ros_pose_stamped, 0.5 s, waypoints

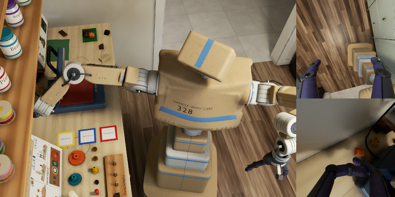R 89 -835 52, -38 -51 -77, -91 35 22, 0, tips 0 29 105, 0 26 146. L 351 279 227, 0 0 -100, 0 -100 0, 126, tips 0 75 146, 0 -74 147. Base. Camera 893 -146 1356, -59 -7 -80, -13 99 1
right_pose: {position: {x: 0.0888, y: -0.8347, z: 0.0516}, orientation: {x: 0.561, y: -0.755, z: 0.096, w: 0.326}}
right_gripper: {position: 0.0000}
right_thumb: {thumb_x: 0.0000, thumb_y: 0.0287, thumb_z: 0.1050}
right_index: {index_x: 0.0000, index_y: 0.0260, index_z: 0.1461}
left_pose: {position: {x: 0.3512, y: 0.2789, z: 0.2272}, orientation: {x: -1.000, y: 0.000, z: 0.001, w: 0.000}}
left_gripper: {position: 0.1261}
left_thumb: {thumb_x: 0.0000, thumb_y: 0.0746, thumb_z: 0.1460}
left_index: {index_x: 0.0000, index_y: -0.0740, index_z: 0.1466}
base: {forward: 0.0000, left: 0.0000, turn_left: 0.000}

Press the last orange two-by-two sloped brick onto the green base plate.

right_pose: {position: {x: 0.0430, y: -0.8599, z: 0.0509}, orientation: {x: 0.517, y: -0.784, z: 0.077, w: 0.334}}
right_thumb: {thumb_x: 0.0000, thumb_y: 0.0288, thumb_z: 0.1043}
left_pose: {position: {x: 0.3511, y: 0.2791, z: 0.2272}, orientation: {x: -1.000, y: 0.000, z: 0.000, w: 0.001}}
